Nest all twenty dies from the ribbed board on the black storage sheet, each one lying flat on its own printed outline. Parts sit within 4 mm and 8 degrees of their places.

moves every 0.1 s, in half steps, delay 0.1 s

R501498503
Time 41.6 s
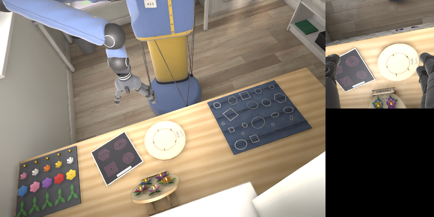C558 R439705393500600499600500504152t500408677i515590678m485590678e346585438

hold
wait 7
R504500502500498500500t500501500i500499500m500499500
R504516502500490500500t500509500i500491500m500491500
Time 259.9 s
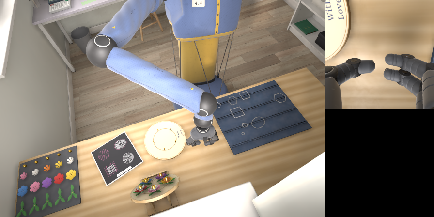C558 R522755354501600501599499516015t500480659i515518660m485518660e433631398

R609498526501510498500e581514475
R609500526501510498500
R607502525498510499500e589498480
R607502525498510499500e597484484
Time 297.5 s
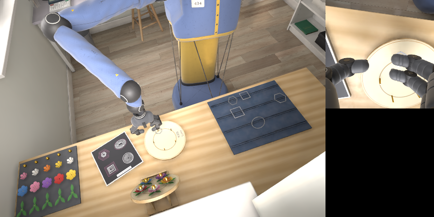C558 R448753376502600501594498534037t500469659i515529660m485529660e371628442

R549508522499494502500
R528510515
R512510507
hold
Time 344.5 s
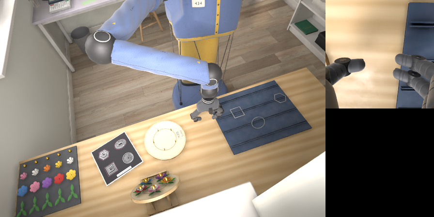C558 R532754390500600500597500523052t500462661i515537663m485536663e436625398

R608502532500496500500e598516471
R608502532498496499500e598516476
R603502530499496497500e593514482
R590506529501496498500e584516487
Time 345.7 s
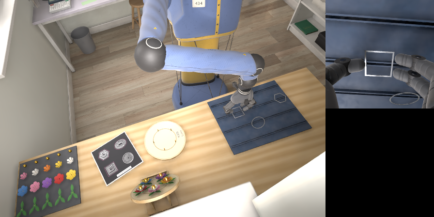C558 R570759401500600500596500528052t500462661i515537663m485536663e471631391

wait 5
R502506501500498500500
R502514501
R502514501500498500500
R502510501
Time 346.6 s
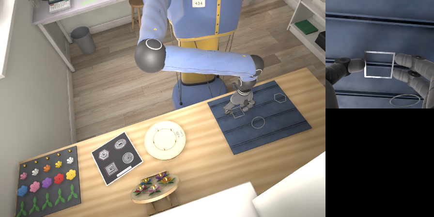C558 R570762401500600500596500529052t500462661i515537663m485536663e471633390

hold
hold
Rt500503497i500497497m500498498
Rt500504498i500498500m500498500
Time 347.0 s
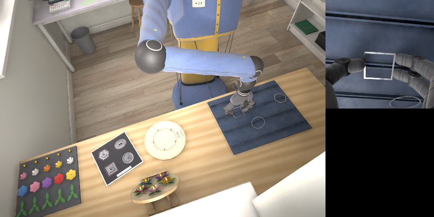C558 R570762401500600500595500530052t500462661i515537663m485536662e471633390

Rt500504498i500498500m500497500
hold
R499500502
R499490502m500497500
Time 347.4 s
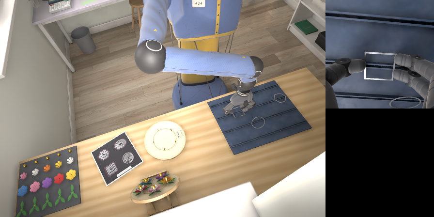C558 R570762401501600500595499530049t500463659i515535662m485536661e471634390

R501480503
R502482501
hold
hold
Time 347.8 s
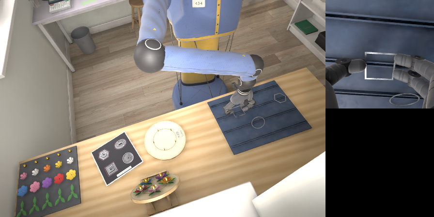C558 R570760401500600500596500530049t500464659i515535662m485536662e471632391

hold
R494488499
R483480495
R457480483e452482505
R431484472500498500500e426482509
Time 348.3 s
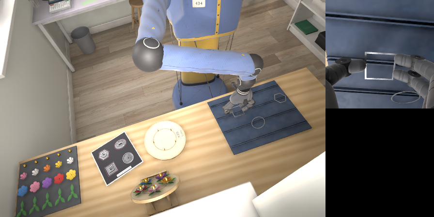C558 R567757400500600500595500530049t500464659i515535662m485536662e466629391

R411488463500496500500e405488513
R403492462500496500500e401490517
R402494459500496500500e403490521
R402494459502496501500e404494523
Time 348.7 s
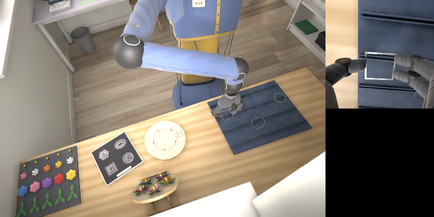C558 R548756392501600500595499532049t500464659i515535662m485536662e446626395

R402492459501496503500e413494525
R402494459499496502500i500498499e415494528
R402494459499494502500e416494531
R401494461e417494534
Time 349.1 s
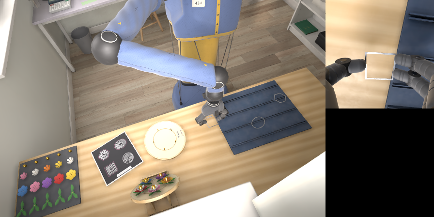C558 R527755382501600500594499535049t500464659i515535662m485536662e427624402

R400494460500496500500e416496537
R404494460500496500500e425496537
R402494459499496502500e429500537
R402496459499496502500e434502536
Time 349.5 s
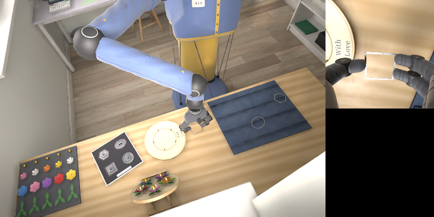C558 R505754374501600501592499539049t500464659i515535662m485536662e410623410

R402496459499496502500e438500536
R403498462499494502500e445498535
R402496459e447500536
R404496460499496502500e450502535
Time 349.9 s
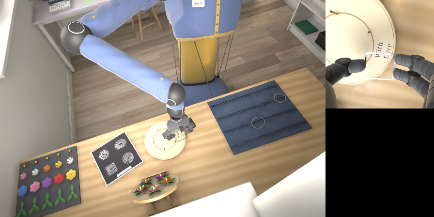C558 R483754365501600501591499542049t500464659i515535662m485536662e398623418

R403498462499496502500e455502533
R402496459499496502500e458502532
R400496458500496500500e464506528
R400496458500494500500e470506524
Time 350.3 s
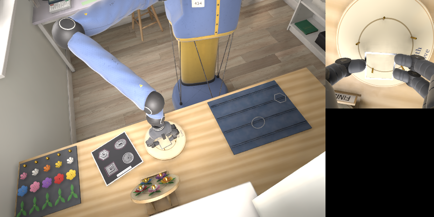C558 R465754357500600501590499544049t500464659i515535662m485536662e391623423

R402496459e472504523
R404498460499496502500e479506517
R402500459499496502500e483506514
R402500459497496501500e487512510
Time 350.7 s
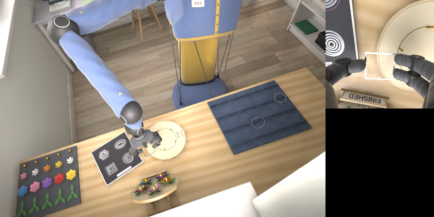C558 R443754348501600501588498547049t500464659i515535662m485536662e385623429

R400502458497496501500e483532510
R401504461499496502500e487536505
R400506460499496502500e496526498
R406504461499494502500e502516496
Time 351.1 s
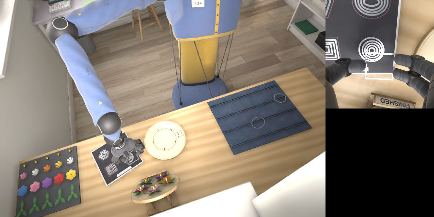C558 R419755338501600501586498551049t500464659i515535662m485536662e381628432

R410508462e509516489
R421510467497496503500
R437516474497496503500e507532488
R455522482e508544486
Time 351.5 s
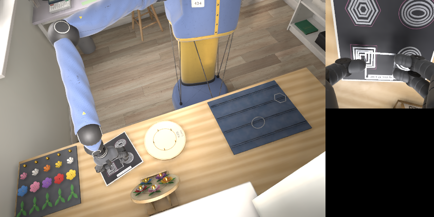C558 R399758330501600501584499554049t500464659i515535662m485536662e381631430

R479524493
R496520498499500502500
R504508502
hold
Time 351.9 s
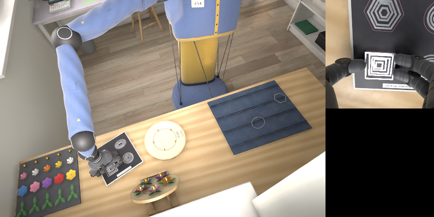C558 R395763328500600501584499554049t500464659i515535662m485536662e382635429

R501496503
hold
hold
R501498503
R500498504
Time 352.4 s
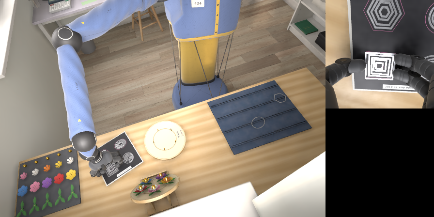C558 R395763328500600501584500554049t500464659i515535662m485536662e382635429

hold
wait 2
Rt500501500i500499500m500498499
Rt500499500i500499500m500499500
Rt500499501i500501502m500501502
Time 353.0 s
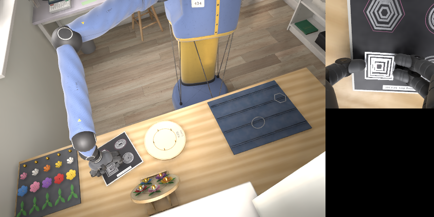C558 R395763328500600501584500554049t500463660i515535662m485536662e382636430

R503494503
R501492503
Rt500500501
R502492501
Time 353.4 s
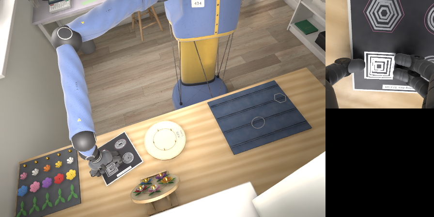C558 R395763329500600501584500554051t500462660i515536664m485537664e381635430

R504484502t500500501
R504482502
R501488503t500499501i500501500
hold
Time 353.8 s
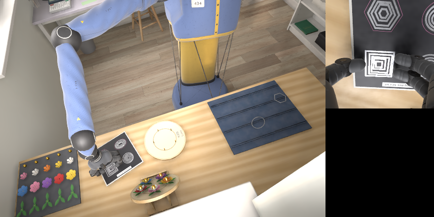C558 R395761329500600501584500554052t500462662i515536664m485537664e381634430

hold
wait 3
R504494502
hold
hold
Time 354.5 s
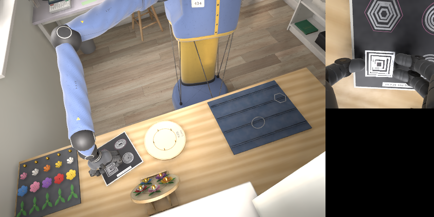C558 R395761328500600501584500554053t500462662i515537664m485537664e381634430

hold
R510484507
R523472512
R548466521500498500500
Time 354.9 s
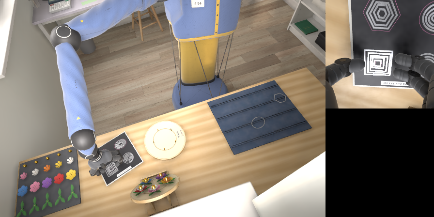C558 R396759329500600501584500554053t500462662i515537664m485537664e381634430

R571470531
R589478537500498500500
R599484539e503496497
R604488542501498498500e511494490
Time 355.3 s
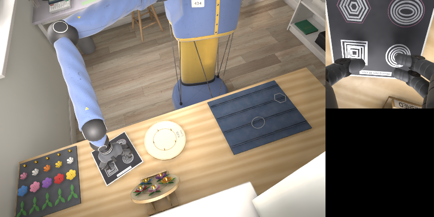C558 R414754336500600500583500555053t500462662i515537664m485537664e379630433

R606488542e515492487
R605490544501496498500
R603490543
R605492544
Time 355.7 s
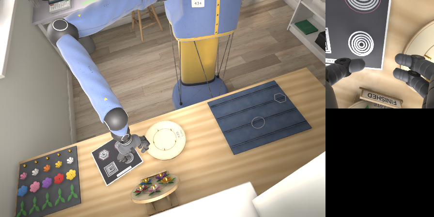C558 R437752345500600500582500557053t500462662i515537664m485537664e381629431

R604496542503498499500
R604498542503496499500e533500471
R604498542e535498470
R604496542500498500500e539504467
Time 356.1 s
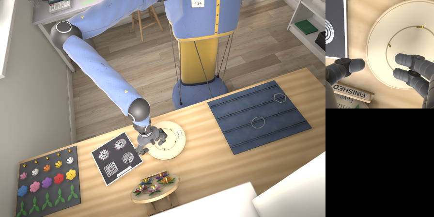C558 R459752353500600500581500559053t500462662i515537664m485537664e387628425

R603496543500498500500e541506466
R604498542501496498500e547504464
R604496542e546504466
R604496542501498498500e551506464
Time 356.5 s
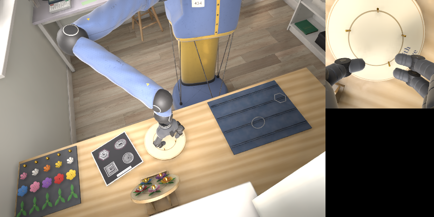C558 R481752361500600500580500560053t500462662i515537664m485537664e397628418

R605498544500498500500e556506461
R604498542500496500500e558504462
R604498542
R603498543
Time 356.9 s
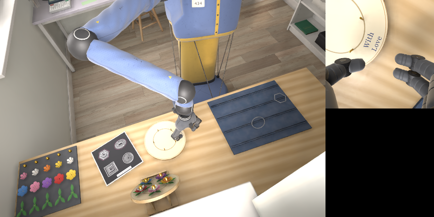C558 R503752370500600500579500562053t500462662i515537664m485537664e410628409

R601498543501498498500
R604498542501496498500e577502464
R606500542e597470464
R604498542500498500500e595472468
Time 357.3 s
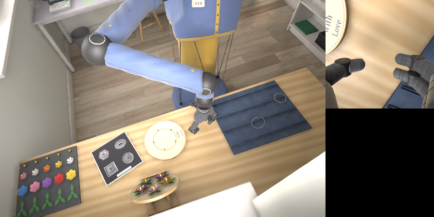C558 R525753378500600501578500563053t500462662i515537664m485537664e428626401

R604498542e589492472
R601500543501498498500e586508474
R602500541501496498500e587510477
R604498542
